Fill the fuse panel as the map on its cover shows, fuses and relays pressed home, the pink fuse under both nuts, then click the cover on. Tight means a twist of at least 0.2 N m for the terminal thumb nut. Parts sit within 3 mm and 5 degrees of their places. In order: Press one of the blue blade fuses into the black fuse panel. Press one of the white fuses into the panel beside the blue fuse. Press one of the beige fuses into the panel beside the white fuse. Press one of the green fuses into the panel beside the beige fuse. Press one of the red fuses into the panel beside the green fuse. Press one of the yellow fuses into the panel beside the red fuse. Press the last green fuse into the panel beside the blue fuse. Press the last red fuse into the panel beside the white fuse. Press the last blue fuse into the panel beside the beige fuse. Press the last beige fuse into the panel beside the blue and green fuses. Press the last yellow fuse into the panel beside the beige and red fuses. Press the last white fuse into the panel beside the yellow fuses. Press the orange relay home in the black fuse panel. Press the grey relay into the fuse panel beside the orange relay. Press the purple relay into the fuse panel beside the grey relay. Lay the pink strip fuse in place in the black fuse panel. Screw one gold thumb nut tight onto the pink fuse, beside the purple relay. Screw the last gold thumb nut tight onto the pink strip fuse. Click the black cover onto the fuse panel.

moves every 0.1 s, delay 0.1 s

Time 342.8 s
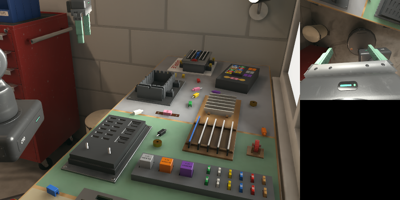C526 R442558490500600500501500400110e377454442

hold
B502503497
B507512488
B514524476
B520535466
B525544458
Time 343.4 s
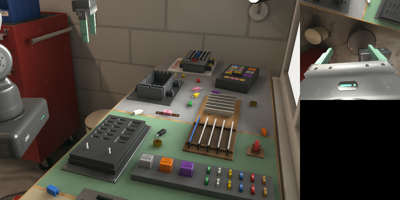C526 R448558493500600500496500400110e380454447

B529549451
B532552447
B533553447
B531550450
R500500499 B527545455
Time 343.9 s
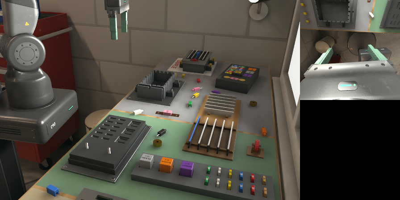C526 R474558503500600500478500403110e398454469

B522537462
B516528471
B510517483
hold
hold
